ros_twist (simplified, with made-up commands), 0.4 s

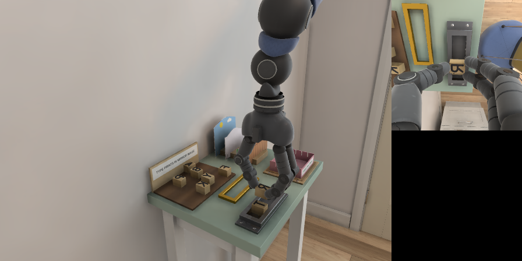R 514 -27 63, 2 1 -100, -99 -10 -2, 24, tips 0 -24 176, 15 24 178, -15 23 178. Camera 215 443 409, 69 -63 -36, -69 -72 -5

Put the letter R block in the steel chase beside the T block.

twist: {linear: {x: -0.001, y: -0.003, z: -0.011}, angular: {x: -0.03, y: 0.01, z: 0.03}}
gripper: {position: 0.010}
thumb: {thumb_x: 0.000, thumb_y: 0.000, thumb_z: 0.000}
index: {index_x: 0.000, index_y: 0.000, index_z: 0.000}
middle: {middle_x: 0.000, middle_y: 0.000, middle_z: 0.000}
